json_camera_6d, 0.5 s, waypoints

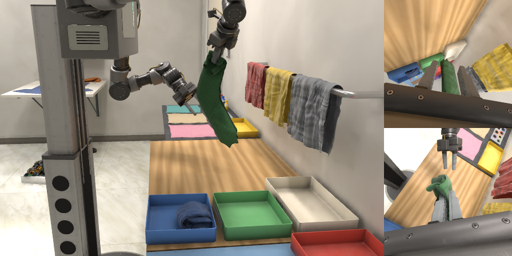R 87 -249 1158, -20 59 78, 66 -50 56, 6. L 28 -82 1396, 57 72 -40, 77 -63 -3, 41. Base. Camera 537, 1 -96 -28
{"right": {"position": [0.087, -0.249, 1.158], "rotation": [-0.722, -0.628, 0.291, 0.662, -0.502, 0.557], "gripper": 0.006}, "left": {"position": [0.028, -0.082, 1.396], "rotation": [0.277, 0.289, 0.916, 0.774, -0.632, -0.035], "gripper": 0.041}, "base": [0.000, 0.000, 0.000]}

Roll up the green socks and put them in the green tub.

{"right": {"position": [0.087, -0.248, 1.158], "rotation": [-0.722, -0.628, 0.291, 0.661, -0.503, 0.557], "gripper": 0.004}, "left": {"position": [0.028, -0.082, 1.396], "rotation": [0.277, 0.289, 0.916, 0.774, -0.632, -0.035], "gripper": 0.041}, "base": [0.000, 0.000, 0.000]}
